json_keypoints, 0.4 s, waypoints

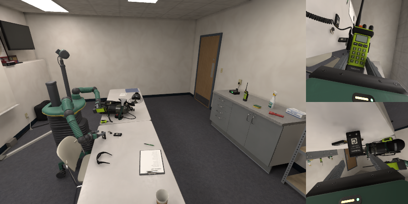R 456 -472 109, 60 77 -21, -79 60 -7, 91. L 392 -116 239, 12 -98 -15, -18 -17 97, 58. Base. Camera 756 -1997 1045, 19 91 -36, 98 -20 0
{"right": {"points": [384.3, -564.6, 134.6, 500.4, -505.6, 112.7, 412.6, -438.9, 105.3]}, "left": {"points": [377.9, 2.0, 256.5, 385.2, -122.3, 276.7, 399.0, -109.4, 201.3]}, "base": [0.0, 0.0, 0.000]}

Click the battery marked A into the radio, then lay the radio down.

{"right": {"points": [431.6, -555.0, 233.5, 530.4, -475.3, 197.2, 431.0, -445.9, 159.2]}, "left": {"points": [378.0, 2.7, 256.9, 386.0, -120.7, 272.8, 398.3, -109.8, 207.1]}}
